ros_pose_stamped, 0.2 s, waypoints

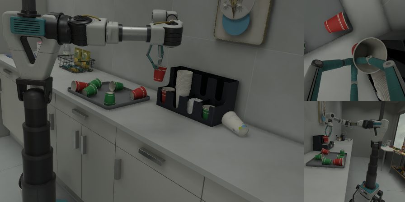R 461 -541 1137, 13 -4 -99, -14 -99 2, 0, tips 0 -6 198, 6 4 199, -6 3 198. Base. Camera -1255 -538 1486, 95 0 -31, 3 -100 8
pose: {position: {x: 0.4610, y: -0.5409, z: 1.1374}, orientation: {x: 0.995, y: -0.072, z: 0.064, w: 0.013}}
gripper: {position: 0.0003}
thumb: {thumb_x: 0.0000, thumb_y: -0.0055, thumb_z: 0.1982}
index: {index_x: 0.0059, index_y: 0.0040, index_z: 0.1988}
middle: {middle_x: -0.0063, middle_y: 0.0031, middle_z: 0.1982}
base: {forward: 0.0000, left: 0.0000, turn_left: 0.000}

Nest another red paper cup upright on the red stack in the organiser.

pose: {position: {x: 0.4488, y: -0.5886, z: 1.1093}, orientation: {x: 0.991, y: -0.061, z: 0.104, w: 0.049}}
gripper: {position: 0.0000}
thumb: {thumb_x: 0.0000, thumb_y: -0.0036, thumb_z: 0.1978}
index: {index_x: 0.0039, index_y: 0.0010, index_z: 0.1978}
middle: {middle_x: -0.0035, middle_y: 0.0019, middle_z: 0.1972}
